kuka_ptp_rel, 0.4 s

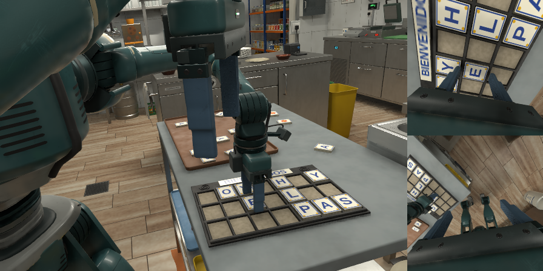R joints 99 21 -67 96 -78 115 -101, 412 -61 302, 0 0 -100, 0 -100 0, 110. L joints 92 52 -109 114 84 -74 91, 402 213 28, -1 0 -100, 46 -89 -1, 65. Torso joints 411. Base. Camera 488 -353 404, -29 89 -36, 96 28 -9

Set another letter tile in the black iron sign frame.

L: PTP_REL {A1 2.33, A2 4.65, A3 0.94, A4 3.79, A5 1.36, A6 -2.47, A7 -3.65}
